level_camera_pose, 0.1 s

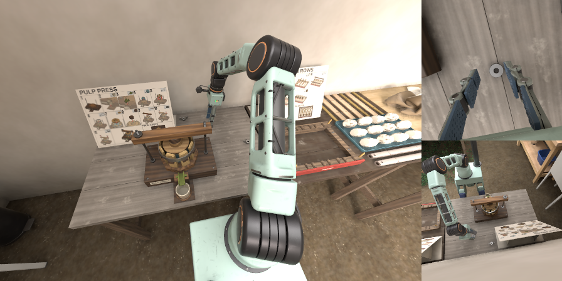R -6 597 646, -17 98 -4, -19 1 98, 48. Base. Camera 668, 0 78 63, 100 0 0
R498649411483598496481501598048 B500500500

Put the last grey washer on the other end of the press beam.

R500653413483599497481500598048
